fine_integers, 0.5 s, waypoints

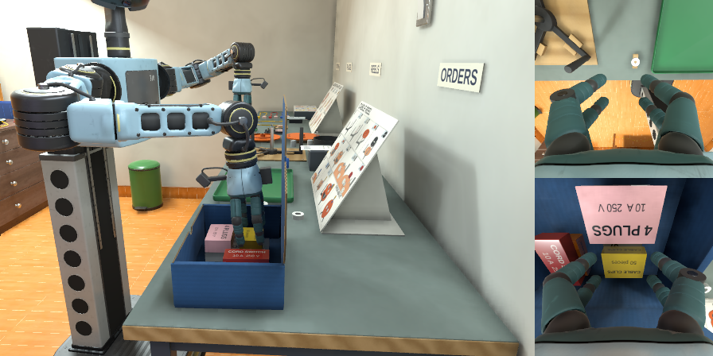R 486 -358 61, 13 1 -99, -12 99 0, 69, tips 19 -43 131, 19 43 131, -19 42 131, -19 -42 131. L 333 324 191, -1 0 -100, 6 -100 0, 44, tips 19 29 131, 19 -30 131, -19 -30 131, -19 30 131. Base. Camera 608 -1039 379, -13 95 -29, 99 13 1
48591,-35832,6074,-1769,30105,38,6947,1861,-4288,13060,1857,4279,13112,-1857,4242,13111,-1857,-4247,13116,33266,32431,19147,31394,971,-184,4358,1857,2941,13109,1857,-3037,13111,-1857,-3038,13111,-1857,3045,13107,0,0,0

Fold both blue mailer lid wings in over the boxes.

44713,-30455,14078,-11325,27560,820,3730,1861,-2464,13145,1857,2609,13121,-1857,2572,13120,-1857,-2573,13126,41748,33417,18706,28375,12174,-1510,0,1857,502,12615,1857,54,12316,-1857,53,12316,-1857,-43,12312,0,0,1
